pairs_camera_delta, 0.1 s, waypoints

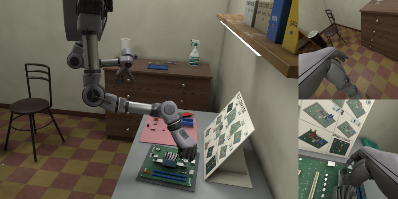R 155 250 1114, -6 93 37, 76 28 -58, 12, tips 15 27 124, 22 66 126, 5 44 74, -11 40 66, -27 38 59. L -146 -122 1800, 34 84 42, 78 0 -63, 96, tips 15 12 123, 26 -105 124, 5 -106 125, -16 -106 122, -40 -102 103. Base. Camera 713, 4 -92 -38

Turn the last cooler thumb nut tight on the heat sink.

R: position x=+2 y=+0 z=-1 rotation rx=+1.8 ry=-25.4 rz=-10.7 grip=-1 thumb thumb_x=+0 thumb_y=-1 thumb_z=+0 index index_x=+0 index_y=+0 index_z=+0 middle middle_x=+0 middle_y=+0 middle_z=-1 ring ring_x=+0 ring_y=+0 ring_z=-1 little little_x=+0 little_y=+0 little_z=+0 | L: position x=+0 y=+0 z=+0 rotation rx=+0.0 ry=+0.0 rz=+0.0
